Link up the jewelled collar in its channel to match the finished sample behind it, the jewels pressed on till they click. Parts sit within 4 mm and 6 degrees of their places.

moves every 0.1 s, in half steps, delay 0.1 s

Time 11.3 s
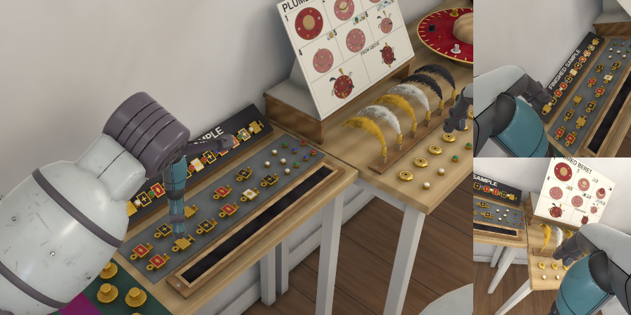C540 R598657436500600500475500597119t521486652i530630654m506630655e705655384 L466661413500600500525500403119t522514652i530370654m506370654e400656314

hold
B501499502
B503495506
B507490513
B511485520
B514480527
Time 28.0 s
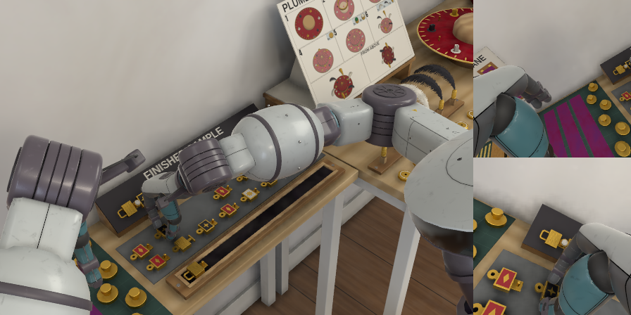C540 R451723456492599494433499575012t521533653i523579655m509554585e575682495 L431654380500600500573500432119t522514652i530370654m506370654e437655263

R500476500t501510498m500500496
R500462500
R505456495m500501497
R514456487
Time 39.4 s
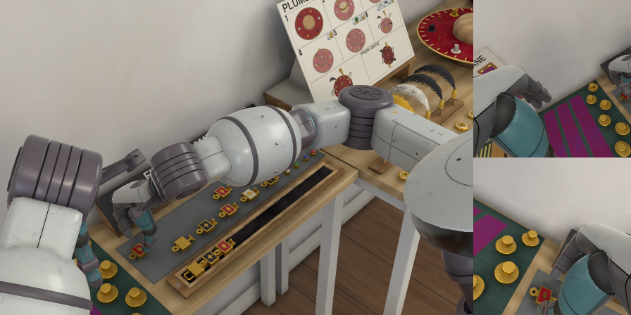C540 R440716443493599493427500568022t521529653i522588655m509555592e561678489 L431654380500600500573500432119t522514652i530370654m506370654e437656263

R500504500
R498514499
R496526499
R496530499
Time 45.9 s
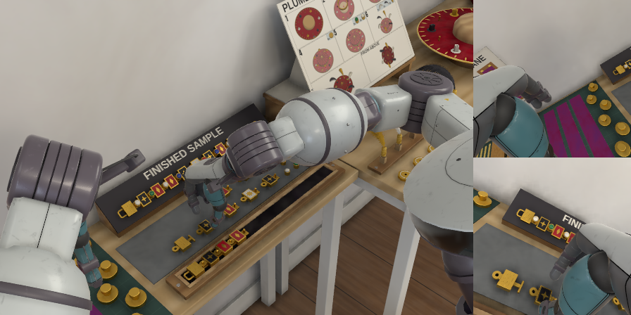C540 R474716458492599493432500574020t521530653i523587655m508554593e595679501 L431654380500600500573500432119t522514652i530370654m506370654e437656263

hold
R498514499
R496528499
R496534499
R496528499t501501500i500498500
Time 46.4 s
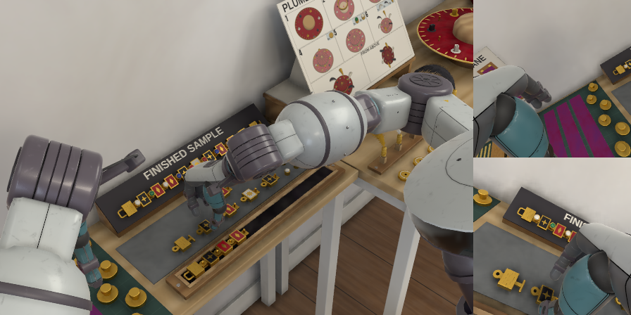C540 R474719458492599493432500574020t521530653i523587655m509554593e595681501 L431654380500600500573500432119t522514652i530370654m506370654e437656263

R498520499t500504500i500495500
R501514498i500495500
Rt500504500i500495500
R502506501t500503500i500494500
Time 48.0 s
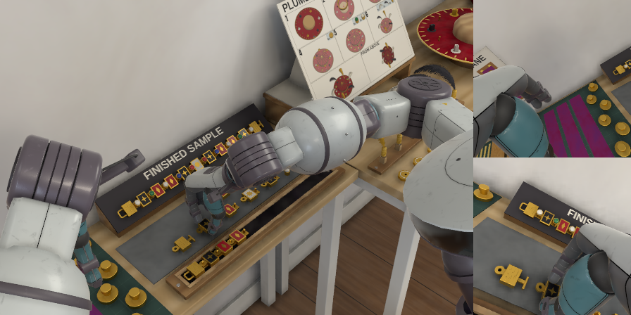C540 R474721458492599494432499574012t521534653i523580655m509554585e596682501 L431654380500600500573500432119t522514652i530370654m506370654e437656263

R518458496
R539468494m500500497
R567484491500502500500
R586500488500504500500t502509498m500501498
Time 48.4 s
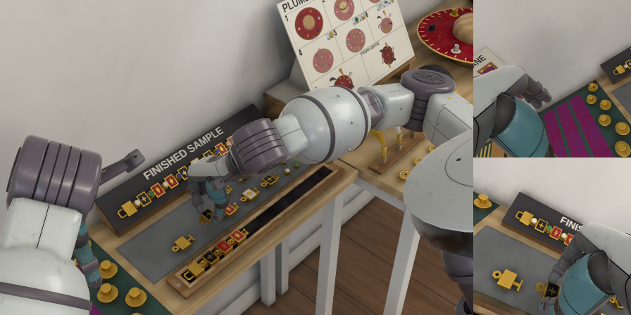C540 R476714458491599494432499574012t521534653i523580655m509554581e597678502 L431654380500600500573500432119t522514652i530370654m506370654e437656263

R590508487501504498500
R578512488
R554518492501502498500
R528518495
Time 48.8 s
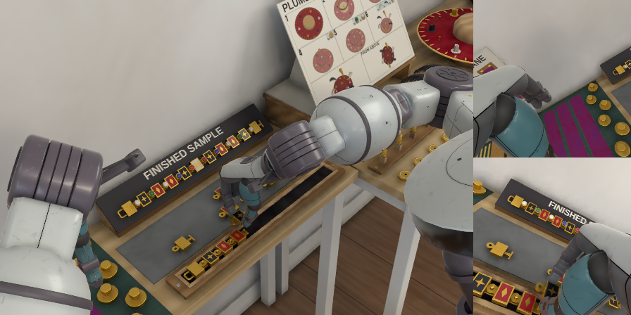C540 R493713455491599494434498575012t522534653i523580655m509555579e611679504 L431654380500600500573500432119t522514652i530370654m506370654e437656263

R511512499
hold
hold
hold
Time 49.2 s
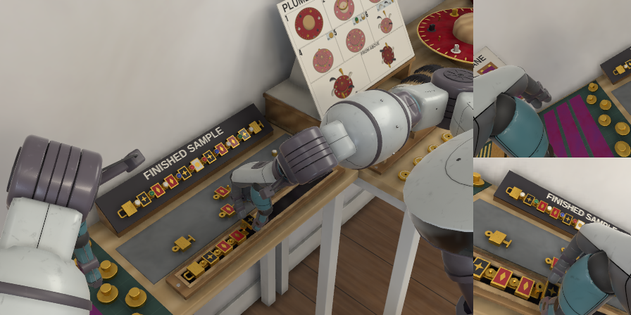C540 R498716455492599494435499576012t522534653i523580655m509555579e614680504 L431654380500600500573500432119t522514652i530370654m506370654e437656263

R501502498501496498500
R499506498501492496500
R498512499
R498516499t501507498i501493498m500501499
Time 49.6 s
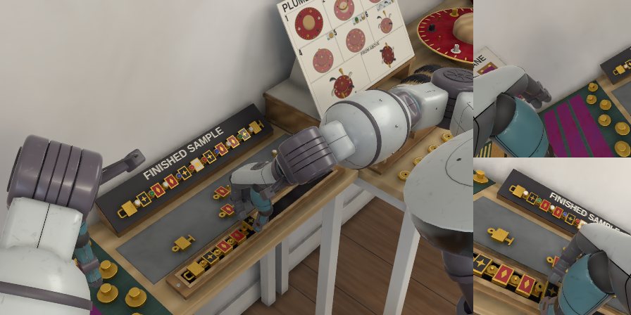C540 R498717454493600495432500573012t522534653i523580655m509555579e614680504 L431654380500600500573500432119t522514652i530370654m506370654e437656263

R500516500t500502500i500498500m500501500
R500512500t500499500i500501500m500499500
Rm500499501
R500504500t500499500i500501500
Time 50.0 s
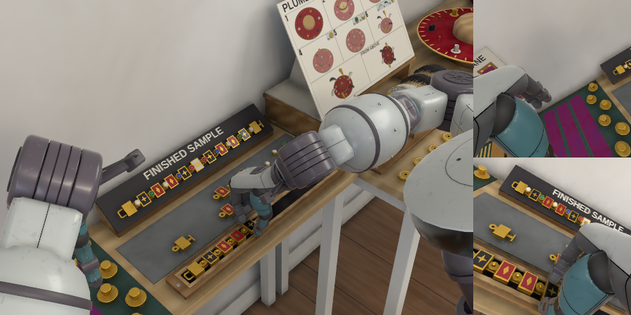C540 R498720454494600494432500573014t522533653i523581655m509555579e614681504 L431654380500600500573500432119t522514652i530370654m506370654e437656263

Ri500501500
Rt500497500i499503500
Rt500495500i499508499m500500504
Ri499508499m500500507
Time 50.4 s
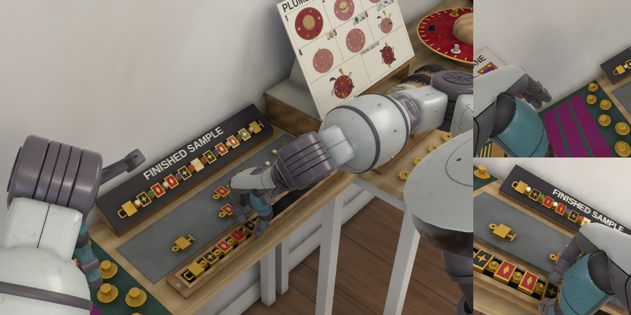C540 R498720454493600495432500573017t521531653i523583655m509555580e614681504 L431654380500600500573500432119t522514652i530370654m506370654e437656263

R500500500t500498500m500499509
R500494500t500501500i500501500m499500508
R500484500t500501500i500498500m499500506
R500474506m500500503
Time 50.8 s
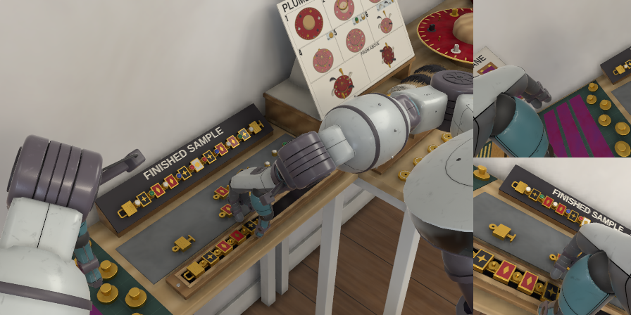C540 R498720454494600494432500573023t521528653i522589654m509554589e614681504 L431654380500600500573500432119t522514652i530370654m506370654e437656263

R501464519m500500502
R503466544e531472506
R503476575499500502500
R505494597
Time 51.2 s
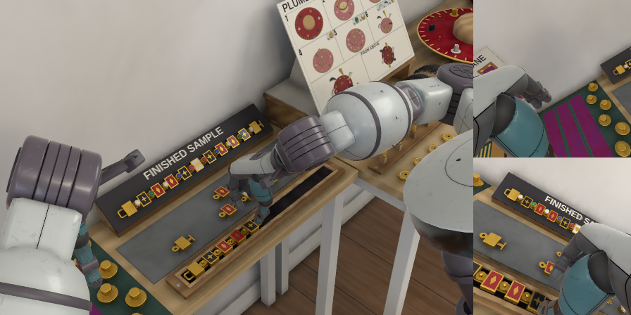C540 R498713460494600495432500573021t521529653i522588654m508554592e616677504 L431654380500600500573500432119t522514652i530370654m506370654e437656263

R506504603
R506514586498502501500
R502518561
R501518533
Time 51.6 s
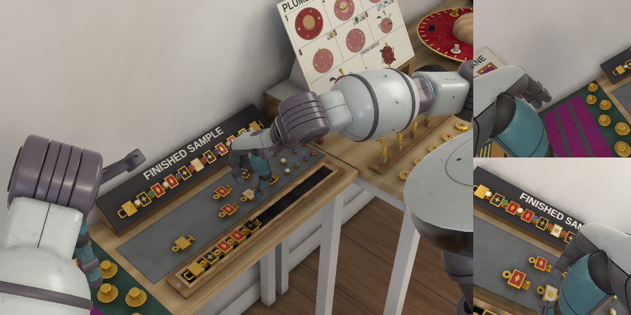C540 R499714479493599493432500574021t521529653i522588654m508554592e628676504 L431654380500600500573500432119t522514652i530370654m506370654e437656263

R500510515501500502500
hold
hold
hold
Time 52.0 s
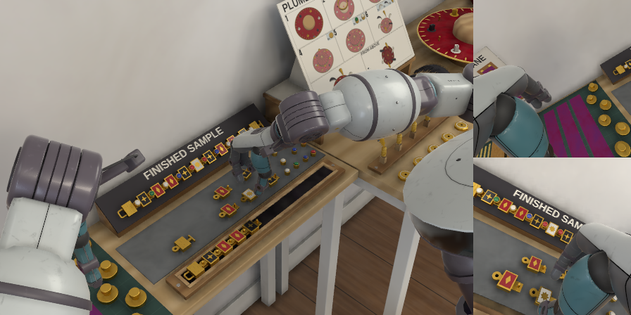C540 R499716482492599493432499574021t521529653i522588654m508554592e630677504 L431654380500600500573500432119t522514652i530370654m506370654e437656263

R497514497
R495526497
R496532499
R499526502t500501500
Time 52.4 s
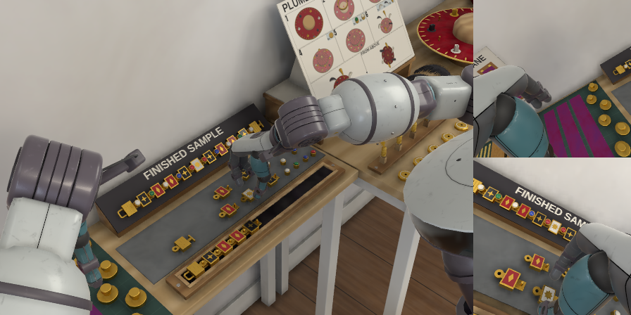C540 R498719482492599493432499574021t521529653i522588654m508554592e630678504 L431654380500600500573500432119t522514652i530370654m506370654e437656263

R500520500t500505500i500496500
R500512500
R500506500t500504500
R500504500t500504500i501496500
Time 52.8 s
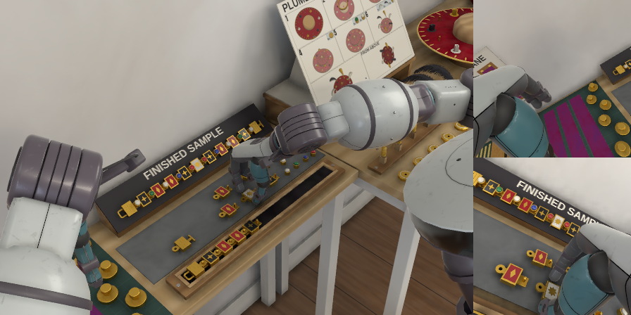C540 R498723482492599493432499574016t522532653i523585654m508554592e630680504 L431654380500600500573500432119t522514652i530370654m506370654e437656263

Rt500504500
Rt500505500i500496500
Rt500506500i500499500
Rt500503499i500499500
Rt501506498i501495499m500500498
Rt501509497i501491498m500500496
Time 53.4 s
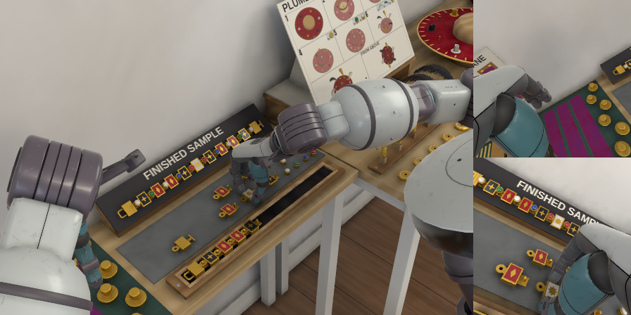C540 R498723481492599493432499574013t521534653i523582655m508554592e630680504 L431654380500600500573500432119t522514652i530370654m506370654e437656263

Rt501510498
R499498502i501492498m500500496
R499488502t501510498m500500496
R500476500m500500496
R500464500m500500496
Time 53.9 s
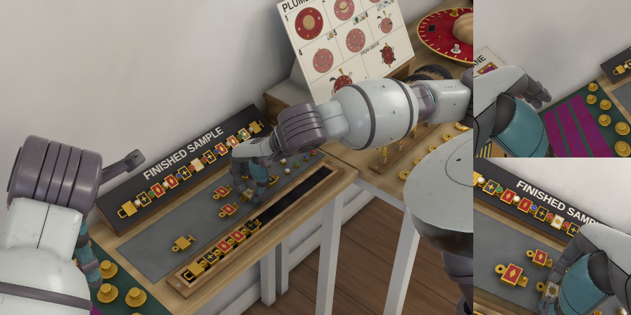C540 R498722482492599493432499574012t521535653i523581655m509554587e630680504 L431654380500600500573500432119t522514652i530370654m506370654e437656263

R502458494
R506460485m500500496e495476503
R511470466
R519484445500502500500
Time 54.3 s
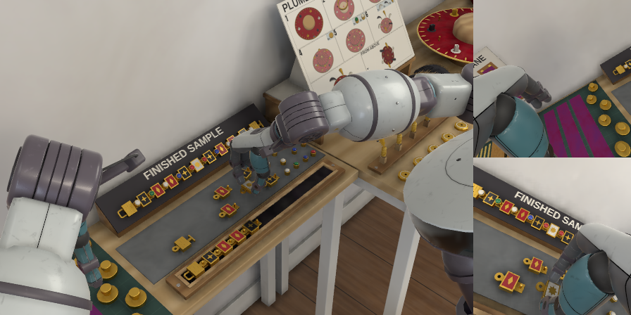C540 R498715481491599494432499574012t521535653i523581655m509554583e630677504 L431654380500600500573500432119t522514652i530370654m506370654e437656263

R525500430501504498500m500501498
R526508426
R521514435501502498500
R514518454
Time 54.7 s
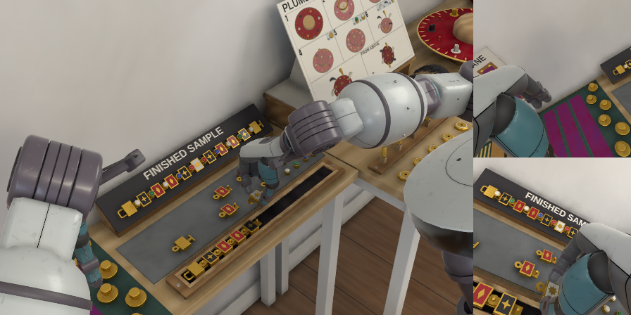C540 R503713468491599494434499575012t521535653i523581655m509555579e628676504 L431654380500600500573500432119t522514652i530370654m506370654e437656263

R507516475
R503510490498500499500
hold
hold
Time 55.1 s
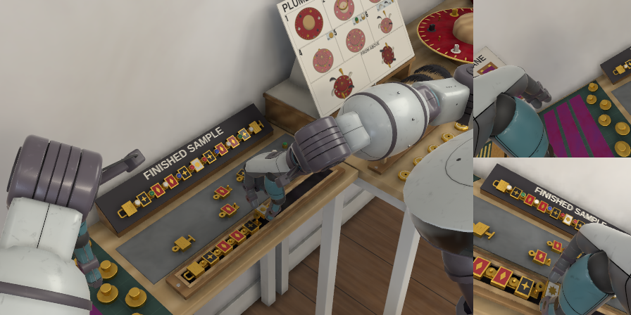C540 R505716461492599494434499575012t521535653i523581655m509555579e626678504 L431654380500600500573500432119t522514652i530370654m506370654e437656263

hold
R501504498501496498500
R499508498501494498500
R499512498
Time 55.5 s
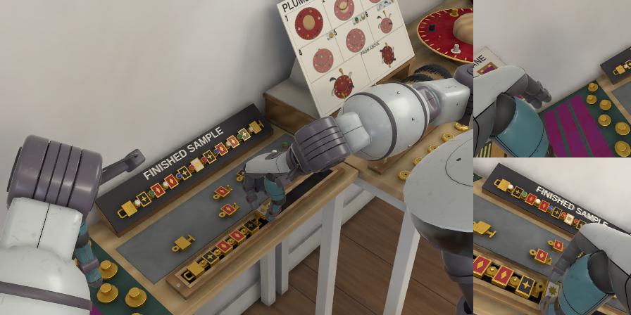C540 R505717461493600494433500574012t521535653i523581655m509555579e626678504 L431654380500600500573500432119t522514652i530370654m506370654e437656263

R500514500t500507498i501494498
R500514500t500502500i500498500
R500512500t500499500i500501500
R500508500
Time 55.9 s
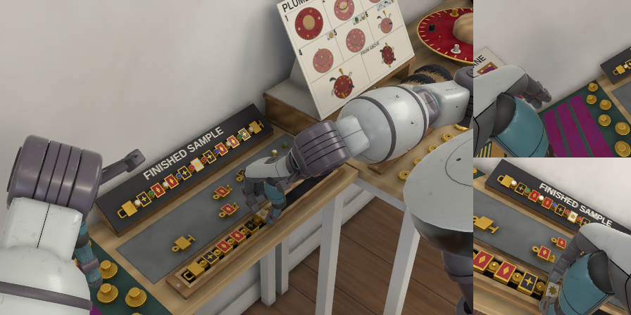C540 R505719461493600494432500573013t521535653i523582655m509555579e627679504 L431654380500600500573500432119t522514652i530370654m506370654e437656263

Rt500499500
Rt500499500i500501500
Rt500497500i499503500
Rt500495500i499505500
Ri500503500
